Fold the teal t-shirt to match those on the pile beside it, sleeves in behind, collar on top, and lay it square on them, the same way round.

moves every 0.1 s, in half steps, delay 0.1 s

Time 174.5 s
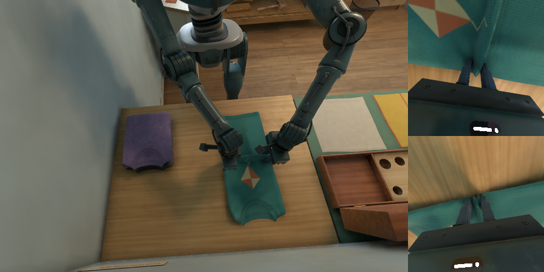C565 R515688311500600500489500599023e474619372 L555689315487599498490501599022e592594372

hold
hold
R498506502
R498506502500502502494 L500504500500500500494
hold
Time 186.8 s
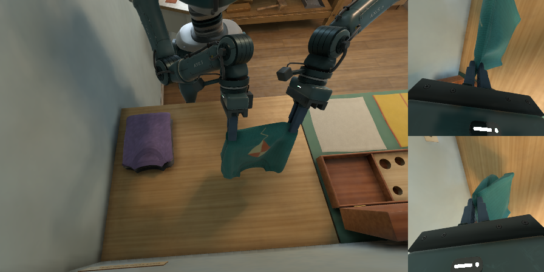C565 R514619306501582443491557582008e466622371 L554619310482580442491557582007e619559391

R449502490498502500500 L449502490
R441502487 L441502487498502502500e462496461
R433502486 L435502489e458492461
R429502488498500502500 L431502488
R427502486e446510500 L427502486498500502500
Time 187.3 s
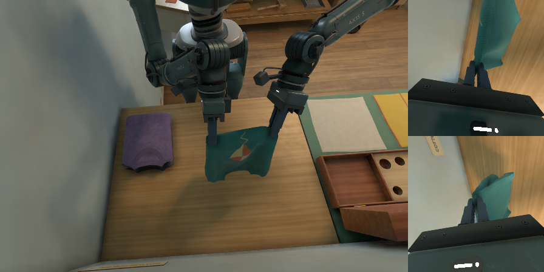C565 R499620303500581442492558581008e457626371 L540620307481579441492558581007e610558381

R425502485498502502500e446508500 L423502485
R425504485498502502500e449508504 L425502485498502502500
R427504486498502502500 L427502486
R431502486 L433502488
R437502489 L439502489498500500500
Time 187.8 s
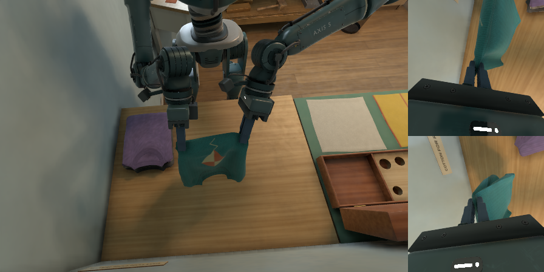C565 R479620299499580440492560580008e443628372 L519620303479578440492559580007e595559370

R447500490 L447502490
R457500491498502502500 L457500491498500502500e463500486
R470502495 L470500495e475498491
R480502498 L482500496e483500494
R492500499 L492500497
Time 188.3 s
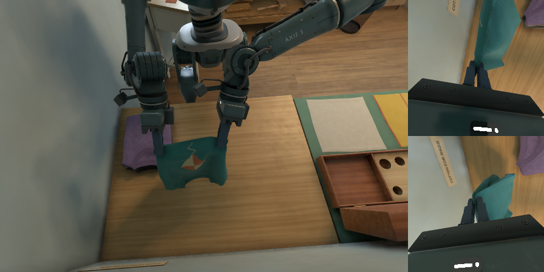C565 R465621297497580440492560580008e435629374 L505621301479577440491560580007e583560365

L498500500
hold
hold
hold
hold
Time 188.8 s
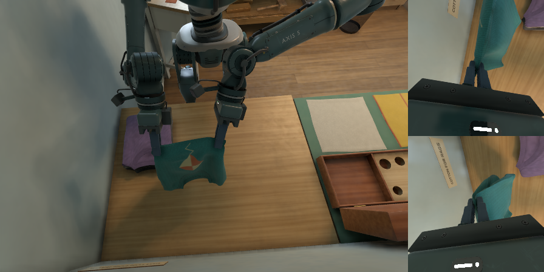C565 R464621296497580440492560580008e434629374 L504621300479577440491560579007e582561365

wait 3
Re512504503
Re531512508
Re543514511
Re541512511
hold
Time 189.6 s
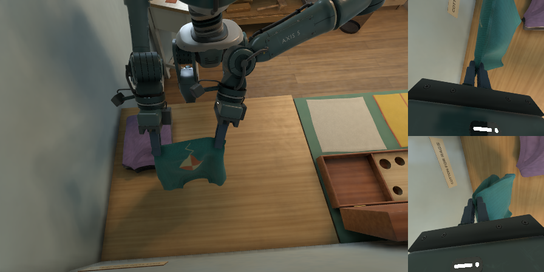C565 R464621296497580440492560580008e440631376 L504621300479577440491560579007e582561365

hold
hold
hold
hold
R488500497 L488500497
R477500493 L477500493
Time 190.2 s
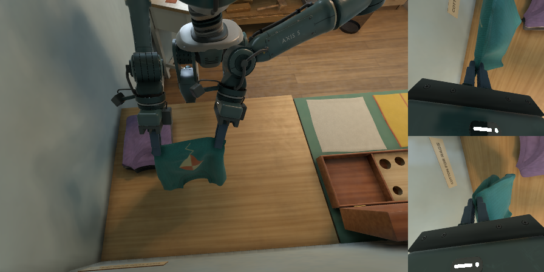C565 R464621296497580440492560580008e443632376 L504621300479577440491560579007e582561365

R467500490 L469500492
R465500490 L465500492498502500500
R461500492 L461500490
R457502491 L457500489500500502500
R455502489 L455500491500500502500
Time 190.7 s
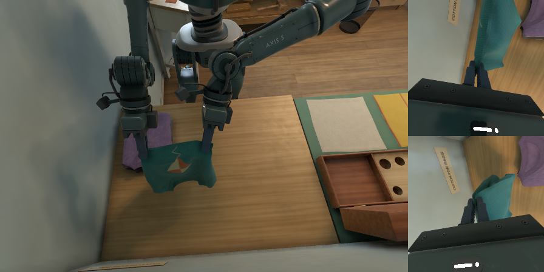C565 R454621294497580440492560580008e438631376 L495621298478577439492560579007e574562363

R451502488 L451502490
R451502490 L451502490e448504494
R449502492 L449502490500502502500e450504496
R449504492 L449502490e452506499
R447504492 L449504492
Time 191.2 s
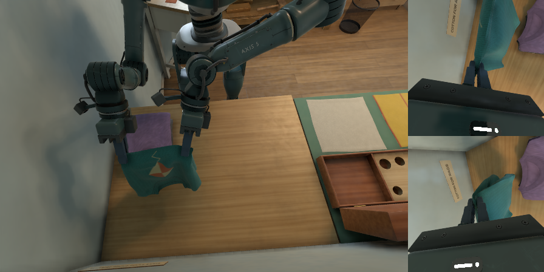C565 R441622291497580440492560579008e432631377 L481622295477577440492560580007e561564361

R449504492500500502500 L449504492498500502500
R449506492 L448506494
R455508493498502502500 L454506495498502502500
R454508495 L456508495
R462510496 L462510494
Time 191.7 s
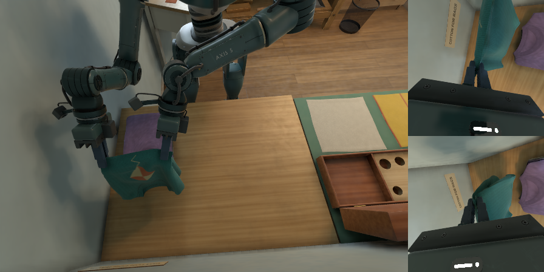C565 R427624289496579439491560579008e425630378 L467624293476576440492560579007e547568362

R468514496500500500500 L468512496
R474518497 L474516497
R480518498 L480518498
R490510499 L490510499
hold
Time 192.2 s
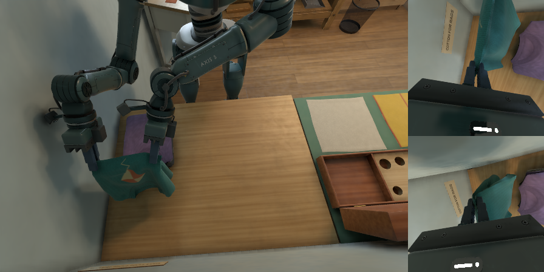C565 R419628288496579439491560579008e422631381 L460628293476576440492560579007e537573364

R500500500
hold
hold
L500500500
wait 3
R499498508 L499500508
R498500518 L498500518
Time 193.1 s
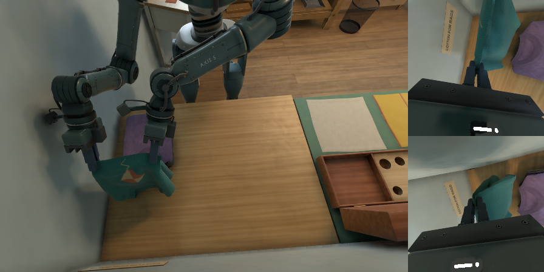C565 R419628288496579439492560579008e422631381 L460628292476576439492561579007e537573364

R497500524 L500500522
R497500524 L499502524
R497502524 L497502524500498498500e502488500
R497504526 L497502526e500486500
R497502528 L497502530e506490499
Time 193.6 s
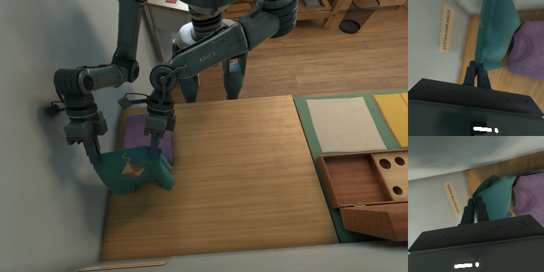C565 R419628294496579439491560579008e421633385 L459628298476576439491561579007e539571363

R497504530 L499504530e506496497
R497504530e489508525 L497504530502500498500e502494500
R497508530 L496508532e500494500
R497512530 L496512532
R496514532500500498500 L497512530500498500500
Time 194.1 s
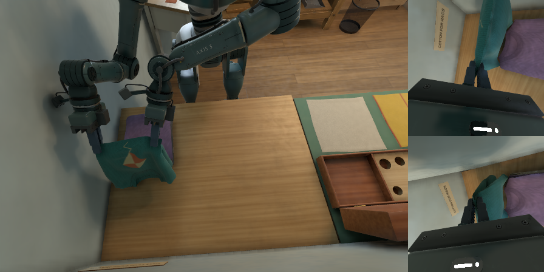C565 R418630302496579439491560579008e419637392 L458630307477577440492560580007e540569363

R498518532502498498500 L498518532
R496522532 L496522534502498498500
R496526532 L496524532
R496526532502500500500 L496526532
R496524532 L496526534502500498500
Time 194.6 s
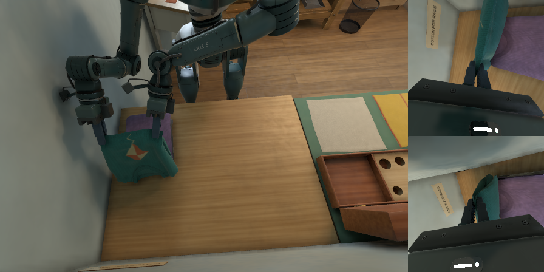C565 R417635311497580440491560580008e419641401 L457635315479577440491559580007e539570363

R496524534 L496526534
R496526532502500500500 L496524534
R496528532 L496526532502500498500
R498528532 L496528532
R496528532502500500500 L496528532502498500500e500530502
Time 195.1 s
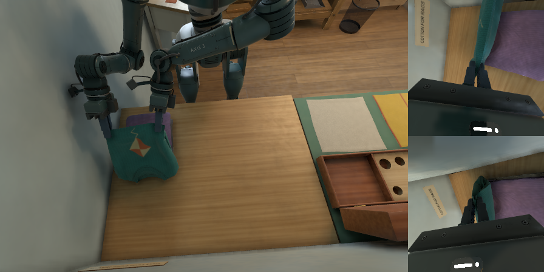C565 R416642320497581442491558581008e419644412 L456642324480579441492558581007e538574363

R496528532 L496528532e502534502
R497530530 L497530530502500498500e500534504
R497530530502500500500 L497528530502500498500e495538506
R496530532 L496528532e497534506
R496528532502500500500 L496528532502498500500e497524506
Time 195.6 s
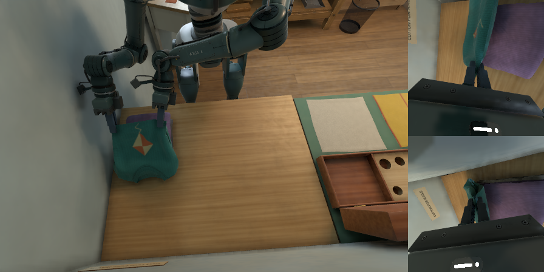C565 R415650329497582443491557582008e421646423 L455650333481580443492557582007e537583364

R497526530502500500500 L496526532502498498500e497530508
R497526530504500498500 L496526532502500498500e497540510
R497526530 L497526530504500498500
R497526530502500500500 L497526530
R497526530504500500500 L497524530504500500500e497530510
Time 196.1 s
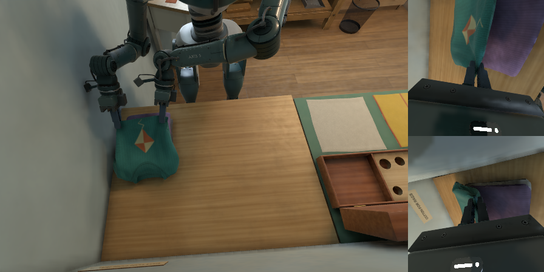C565 R414658337497584445491555583008e423646434 L454658341482581445491555583007e536591367

R497524528 L497524530e501540512
R499522528502500500500 L497522528502498500500e497532512
R499520528502500500500 L497520528502498498500e493522511
R497520528502500500500 L497518528502500498500e497524512
R497518528502500500500 L497518526e502532514
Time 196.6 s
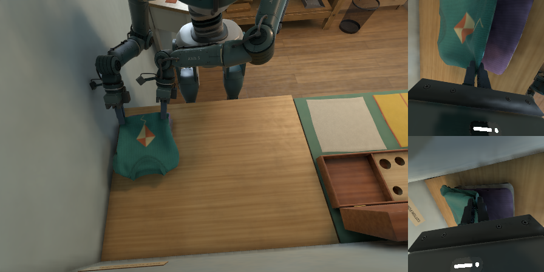C565 R413664345497585447491552585008e425645444 L453664349483583447491552585007e535599370

R497516526502500500500 L497516524502500500500e498530514
R497514524502500500500 L497514524e497522512
R497514524 L497512524502500498500e497522512
R497512524502500500500 L497512524e496524514
R498510522 L498510522e498520514
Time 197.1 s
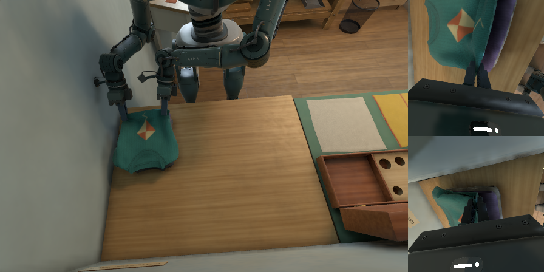C565 R412669352497586449491551586008e426643452 L453668356484584448491551586007e534607373

R498510520 L498510520502498500500
R498510516 L498508516
R499506510 L499506510
hold
hold
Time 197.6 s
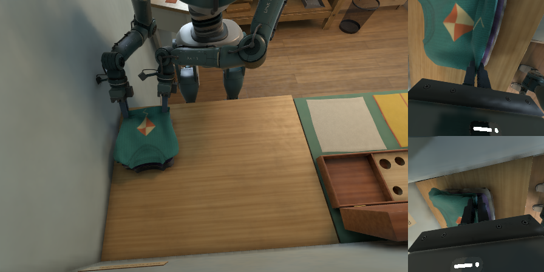C565 R412671357496586449491551586009e428641457 L452671361485585449490550586007e533610376

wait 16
R500502500502500500529 L500500500500500500531
hold
hold
R500498500
hold
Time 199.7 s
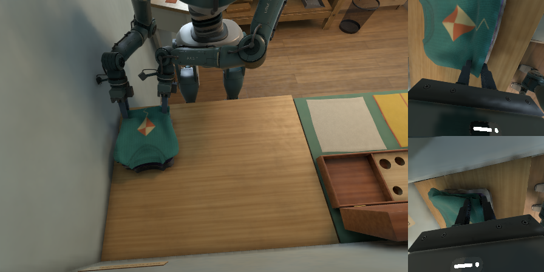C565 R412671357496586450491550586030e428641457 L452671361485585449491550586027e533610376

hold
hold
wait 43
R500500500500500500503 L500500502500500500503
R499492508 L499492510500502502503
R498484518500500500503 L498484518500504504500
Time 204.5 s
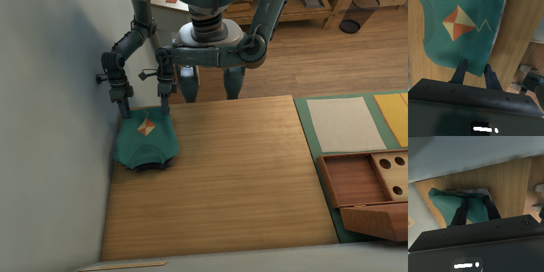C565 R412671357496586450491550586039e428641457 L452671361485585449490550586041e533610376

R497482524 L500480522500504504500
R497480524e491488523 L500482522500502504503
R497480524 L498480522499502506500
R498480520500500500507 L498480522499502506505
R501470510 L501470512499504506500
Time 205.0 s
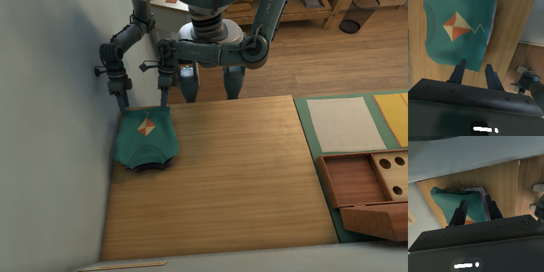C565 R411666363496586450491550586042e427638462 L452666367479584449491550586044e535610375

R506460503500500500506 L506458501499504508506
R509454495 L509454495499504508500
R509454495 L509456495499504506500
R504470496 L504470496500504504500
hold
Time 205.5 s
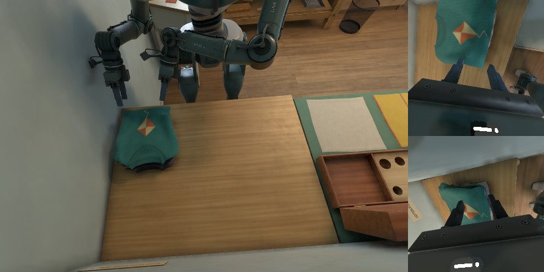C565 R413655364496586450491550586055e424638460 L453655368472581449491550586055e540607372

hold
hold
hold
R501500494 L505500494502500502500
R501498488 L512500487504500502500
R500496478502500500500 L523502476507500505500
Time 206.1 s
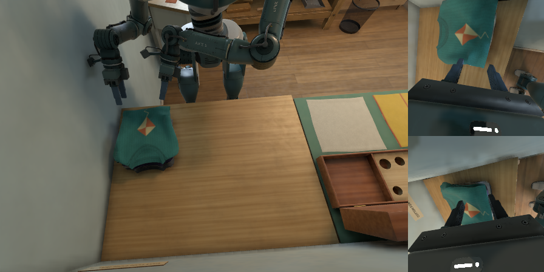C565 R413654363496586450491550586055e423639459 L454654367470581450491550586055e541607371

R501496470504500500500 L530502467511502507500e554492486
R504494462504500500500 L539500458515502508500
R505492458504500500503 L544500453517502510503
R503492454504500500500 L548500449519504512500
R504492450506500503500 L552500446519504510500
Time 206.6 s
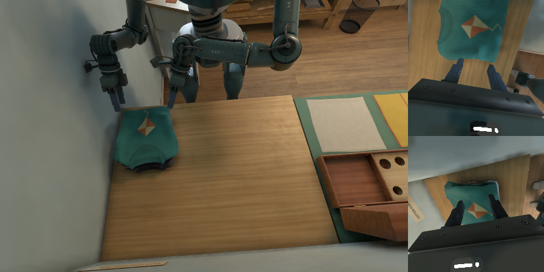C565 R414653355496588452491547588058e418642446 L463654358464584460489539592056e557605368

R504492448506500503500 L553502444519502510500
R504492448504502500500 L553502444519502512500
R503492452504502500500e485498440 L550498447519502512500
R503492456504500502500 L546498451517502510500
R502494462504500500500 L539500456513502508500
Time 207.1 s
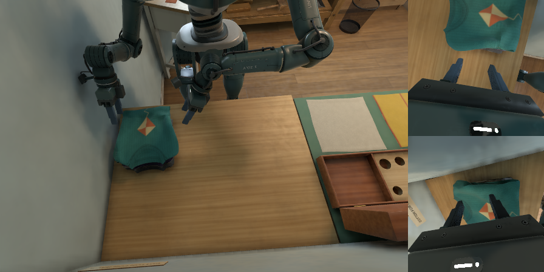C565 R415650341495590456491543590058e414643427 L477654343454586477488520597058e576603369

R504494468502500500500 L532500463511502507500
R503496476502500500500 L525500473509502505500
R502498486 L516500486506502503500
L507500493
R500500498 L502500498
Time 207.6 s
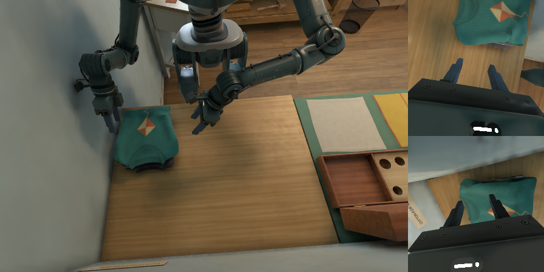C565 R415649333494591459491540591058e413642417 L485654334448585487490509599058e583602371

hold
hold
L501502494500502500503
L499502488498506500507
L498504480494510501500
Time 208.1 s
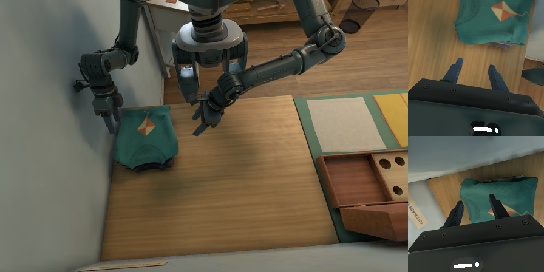C565 R415649333494591459490541591058e413642417 L486654333448585487491509599064e583602371

L499504472490514501505
L498506464488518499500
L497506455488520499506
L497508451486524500500
L500510448484526500507
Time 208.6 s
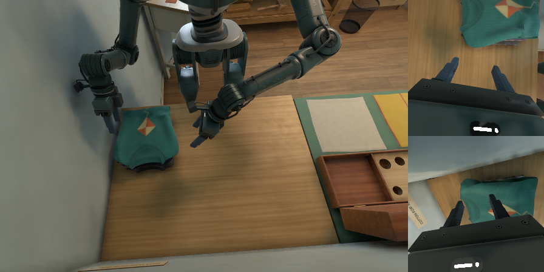C565 R415649333494591459490541591058e413642417 L485655323446583488507519598076e579602369

L500510446482526498500
L498508443482528498506
L498508443482528500500
L498508443484526500506
L500508448484524498500
